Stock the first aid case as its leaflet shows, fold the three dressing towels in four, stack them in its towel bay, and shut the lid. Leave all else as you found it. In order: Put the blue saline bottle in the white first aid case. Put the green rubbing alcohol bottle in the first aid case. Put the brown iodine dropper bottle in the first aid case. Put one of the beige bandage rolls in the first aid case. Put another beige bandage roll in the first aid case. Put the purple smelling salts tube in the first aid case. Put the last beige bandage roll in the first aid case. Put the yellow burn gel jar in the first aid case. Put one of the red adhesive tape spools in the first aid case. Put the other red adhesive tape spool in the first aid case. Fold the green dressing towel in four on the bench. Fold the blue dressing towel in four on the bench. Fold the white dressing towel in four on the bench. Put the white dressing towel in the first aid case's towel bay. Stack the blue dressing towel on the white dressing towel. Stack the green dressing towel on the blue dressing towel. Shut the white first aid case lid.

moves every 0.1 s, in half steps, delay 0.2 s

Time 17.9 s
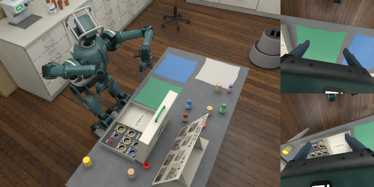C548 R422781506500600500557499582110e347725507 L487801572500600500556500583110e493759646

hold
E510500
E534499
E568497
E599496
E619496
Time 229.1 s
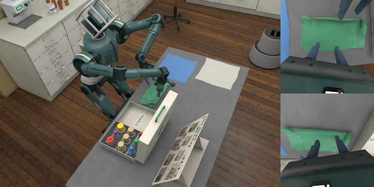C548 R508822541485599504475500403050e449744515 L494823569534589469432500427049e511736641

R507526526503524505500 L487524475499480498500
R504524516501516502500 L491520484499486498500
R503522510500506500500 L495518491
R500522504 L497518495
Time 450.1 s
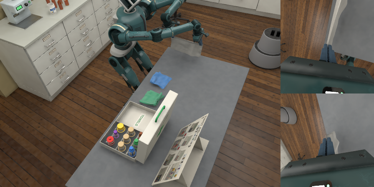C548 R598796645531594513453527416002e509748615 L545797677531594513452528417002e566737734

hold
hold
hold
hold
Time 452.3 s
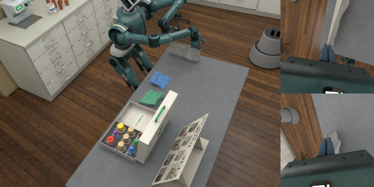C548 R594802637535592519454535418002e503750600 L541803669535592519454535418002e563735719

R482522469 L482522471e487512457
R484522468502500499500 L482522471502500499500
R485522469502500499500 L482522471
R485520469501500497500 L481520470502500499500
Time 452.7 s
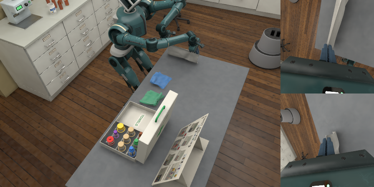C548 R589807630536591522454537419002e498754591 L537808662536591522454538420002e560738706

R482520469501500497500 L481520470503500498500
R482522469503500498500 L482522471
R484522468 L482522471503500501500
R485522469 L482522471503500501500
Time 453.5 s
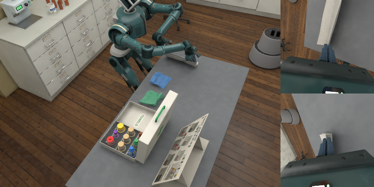C548 R582816617538589524455541421002e489759581 L529818649538589524455541421002e552745690

R484518472501500497500 L484520475
R484520472503500496500 L481518474502500499500
R487518473 L483518473
R487518473 L484520475503500501500
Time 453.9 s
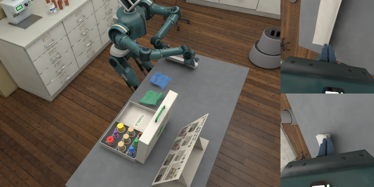C548 R579821611538589525455542421002e485762577 L526822643538589526456542421002e547748684

R485518474 L484520475503500501500
R484518472502500499500 L484518475502500499500
R487518473 L484518475502500499500
R489516476 L486516478
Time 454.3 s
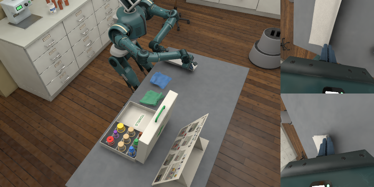C548 R576825605539588526456543421002e481764574 L523826637539588527456543422002e542752679

R489512481 L487512482
R490510483 L488510484
R492510482 L488512484
R492510482 L488512484
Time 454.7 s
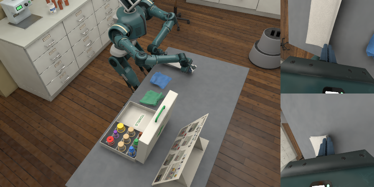C548 R573827601539588527456543422002e478766573 L520829633539588527456544422002e539754676

R492510482 L488510484
R492508486 L489508485e488518491
R493506488 L491506489e495524496
R497504490 L493504492e495522496
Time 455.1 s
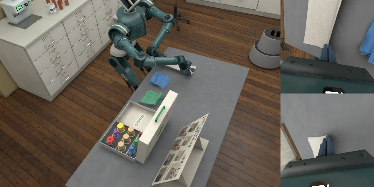C548 R571830597539588527456543422002e476767571 L518831629539588527456544422002e535758673

R498502492 L494502494e497522499
L495500496e501520502
Le501508502
hold
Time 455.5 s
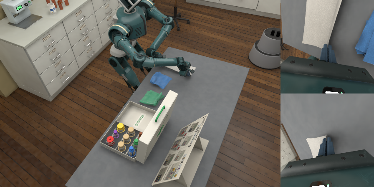C548 R570831595539588527456543422002e475768570 L517832627539588527456544422002e535762672

hold
R500500500501502497510 L498502501500500500510
R503498501501502497504 L498500501500500500505
R501498502500500500504 L501498502500500500505
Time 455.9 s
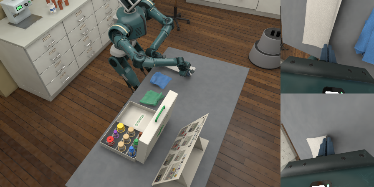C548 R570831595539588527456544422002e474768570 L517832627539588527456544422002e535762672

R502498503
R502498503500500500506 L502498503500498500510
R502498503 L502498503
R502498503500500500504 L502498503500500500503
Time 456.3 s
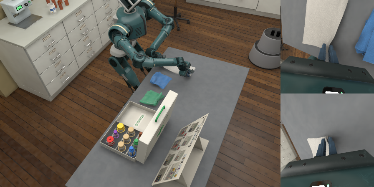C548 R570831595539588527456544422015e475768570 L517832627539588527455544422015e535762673

R502498503 L502498503
hold
R501500502
hold
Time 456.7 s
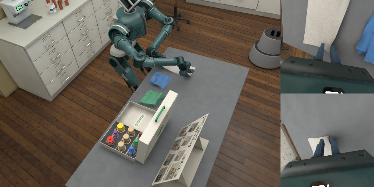C548 R571830596539588527455544422021e475767571 L517831628539588527456544422020e536762673

hold
hold
R496496497498500501500 L498496497498500501500
R494492494495500503500 L494492494495500503500
R490488490491500505500 L491488492491500505500
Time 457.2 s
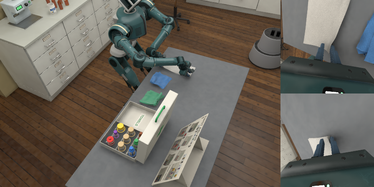C548 R571830596539588527455544422021e475767571 L517831628539588527456543422020e536762673

R487484489490500506500 L489484488490500506500
R487476489488500507500e499468498 L486478487488500507500
R486472487486498508500 L487472489488500507500
R485466490488498507500 L491468492488500507500
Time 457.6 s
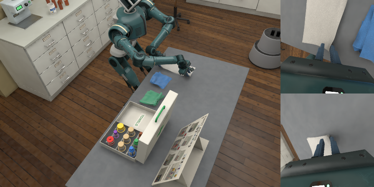C548 R569827594537590522454538420021e475764570 L516829626536591522454538419020e537760674

R485464490489502509504 L495466496488502507505
R489470492492514511500 L505470504488512507500
R491482496496526514505 L518478511490520506505
R494488497499530514500 L527484515491524508500
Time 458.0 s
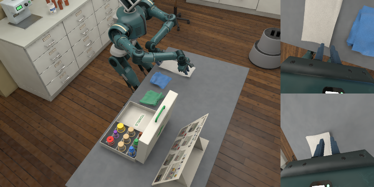C548 R565819591531594511450526417025e475756570 L513821624531594511451526417025e542755678

R494488494499530514505 L531484519491526508505
R494488497498532513500 L531486522490526506500
R494488497498532513505 L531486522491526505505
R493488495499532514500 L530484520491526505500
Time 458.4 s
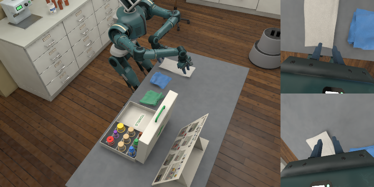C548 R564817590524597505433520428035e477753572 L518818627527596500437518424035e550753686

R491488496499532514505 L531484519490526506504
R490488499499532514500 L532484521491526508500
R491490500499532514505 L532486524492526507505
R491492500498530513500 L531488522491526505500
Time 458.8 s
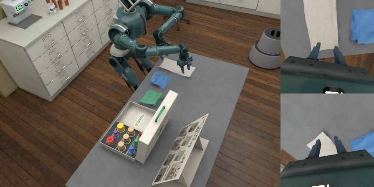C548 R562813589513599498414510450045e481749575 L526814632521597485421508440044e560752702

R489492504500530512504 L530490517490526506505
R486492508502530508500 L531494510491528505500
R485494513503530505504 L531498506495532503504
R483500519505528502500e491488496 L529502502496534500500
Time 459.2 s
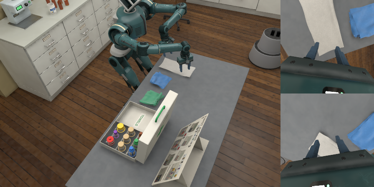C548 R560812589504600495405502469054e484748577 L532811636514596476411501454054e565753713

R481504524507526501504 L528504500496532500504
R479504528507528501500 L528504500496532500500
R481504527504528500505 L530506499495534498504
R479506528504528500500 L530506499495534498500
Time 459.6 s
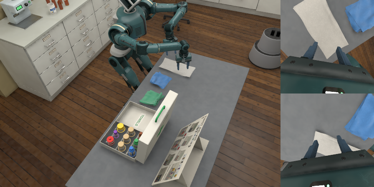C548 R555812594501600499400501494062e481746576 L539812637504595469402498481062e568756723

R479506528506526499504 L530506499496534500504
R481506527507528501500 L530506499496534500500
R481506527507528501504 L529506498494534501504
R479506528506528499500 L530506499494534501500
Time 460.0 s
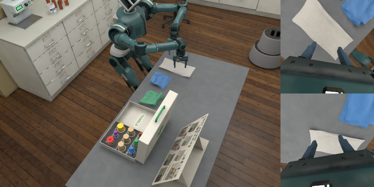C548 R550813600503600503401502515070e478746574 L546813637496594465400499507070e569759729

R479506528506526499504 L528506500496534500504
R481506527505526502500 L528506500496534500500
R484504525505526502500 L525506500495532498500
R487504521504520500500 L521504500495526498500
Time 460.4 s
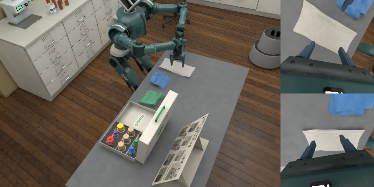C548 R546814606504600506406502534078e476745572 L551814637487592464405498530078e569762731

R490502515504514500500 L514504501497518499500
R495502507 L510502501500510500500
R498500501500502500500 L503500501500502500503
L500500500500500500500
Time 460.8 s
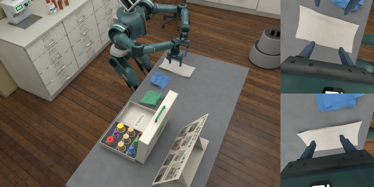C548 R543815610505599509413500548078e475745571 L556815637480591464412500548078e569765732

hold
R500500500
hold
hold
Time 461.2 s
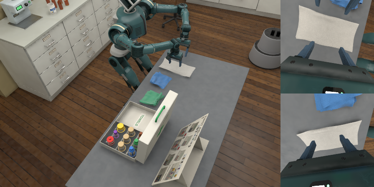C548 R543815610505599509413500549078e474745571 L557815637480591464413500549081e569765732

hold
hold
R501500502
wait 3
R500508500 L498508497
R500516500 L497518495
R501526502 L495528491
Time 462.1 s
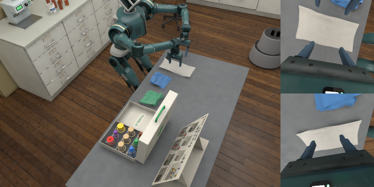C548 R543815610505599509413500549078e475745571 L557815637480591464413500549081e569765732

R499534503 L494534490
R499538503 L494538490
R498536501 L494538490e498510488
R498536501 L494536490
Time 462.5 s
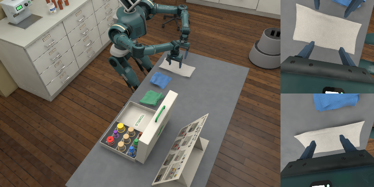C548 R543822611505599509413500549078e476749572 L555822635480591465413500550081e568769729

R499532503 L495532491
R501524502 L497522495
R500516500 L499516498
R499512498 L499512498
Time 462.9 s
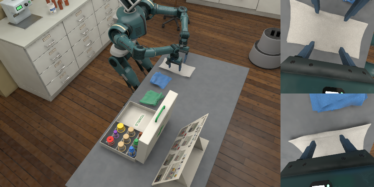C548 R543829611505599509413500549078e477752572 L554829633480591465413500550081e568771727

R499512498 L499512498
R500512500 L499512498
R500512500 L500512500
R500512500 L500512500
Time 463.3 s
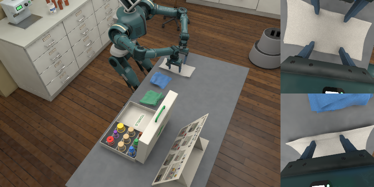C548 R543832611505599509413500549078e477753572 L554832633480591465413500549081e567772727

R500510500 L500512500
R500508500 L499510498
R500506500 L500510500500500500497
R500504500 L500510500500500500496
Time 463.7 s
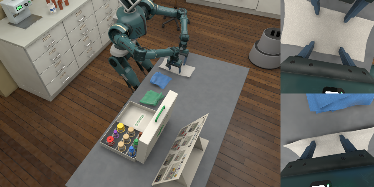C548 R543834611505599509413500549078e477754572 L554834633480591464413500549081e567773727

hold
L503510501502500499503
hold
hold
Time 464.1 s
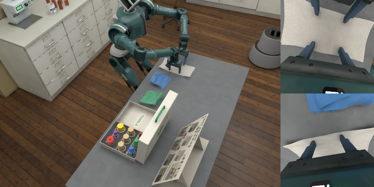C548 R543834611505599509413500549079e478755572 L554834633479591464413500550077e567773726

hold
hold
R500506500500500500490 L500510500500498500490
R500508500500500500490 L501510502500498500490
R500508500501500502490 L501510502502500499490
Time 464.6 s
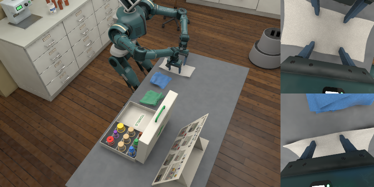C548 R543834611505599509413501549076e478755572 L554834632479591464413500549074e567774726

R500508500501500502490 L501510502502500499490
hold
R498508501500500500497 L503510501502500499497
hold
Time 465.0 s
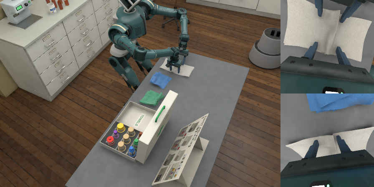C548 R543834611505599509413500549059e478755572 L554834632479591464413500549060e567773726

hold
R497508499501500502490 L501510502500500500490
hold
R500508500
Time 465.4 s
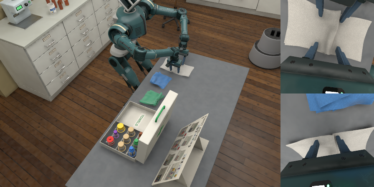C548 R543834611505599509413500549047e478755572 L554834632479591464413500549049e567774726

L504510503502500499497
hold
hold
R500508500500500500490 L503510501502500499490
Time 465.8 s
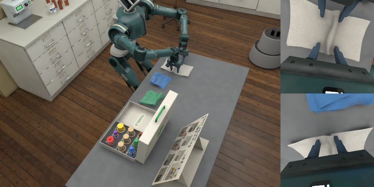C548 R543834611505599509413500549046e478755572 L554834632479591464413500549045e567774726

hold
hold
hold
R497508499501500502490 L501510502502500499490
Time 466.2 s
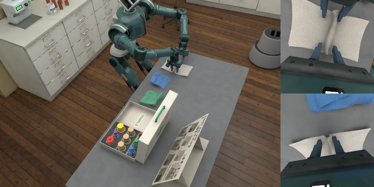C548 R543834611506599509413501549036e478755572 L554834632480591464413500549035e567773726

hold
R500508500500500500497
L502510503500500500497
hold
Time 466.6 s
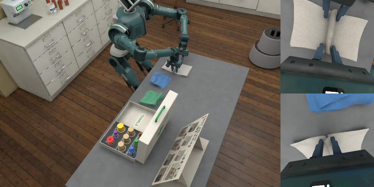C548 R543834611506599509413500549025e478755572 L554834632480591464413500549025e567773726

hold
R498508501501500502490 L501510502502500499490
hold
hold
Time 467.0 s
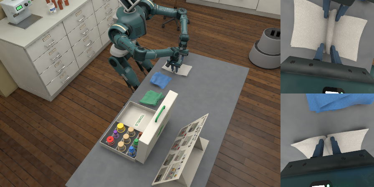C548 R543834611505599509413500549016e478755572 L554834633480591464413500549015e567774727

R500508500500500500497
hold
hold
hold
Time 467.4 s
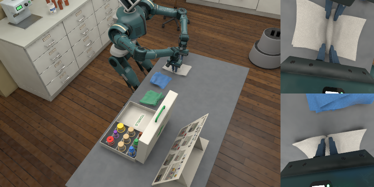C548 R543834611506599509413501549013e478755572 L554834633480591464413501549014e567773727

hold
R502502499 L502502499500500500500
hold
L500502500
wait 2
